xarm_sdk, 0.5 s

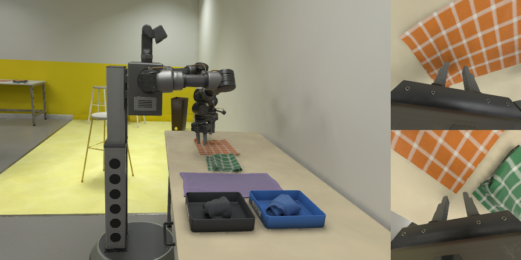R 381 -11 897, 12 10 -99, 74 -68 2, 34. L 481 194 916, 7 0 -100, -60 -80 -4, 33. Base. Camera 56 -1819 1385, 15 96 -22, 99 -14 5
right.set_servo_cartesian([381.4, -10.9, 896.7, 179.0, -9.0, 47.7])
right.set_gripper_position(266)
left.set_servo_cartesian([481.1, 194.2, 915.9, -177.6, -3.5, -37.0])
left.set_gripper_position(255)
base.move(0.0, 0.0, 0.0)

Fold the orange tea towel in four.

right.set_servo_cartesian([387.7, -8.2, 895.6, 184.9, -2.8, 28.0])
left.set_servo_cartesian([536.6, 115.0, 913.6, -179.7, 0.0, -21.7])
left.set_gripper_position(278)
base.move(-0.1, 0.0, 0.0)
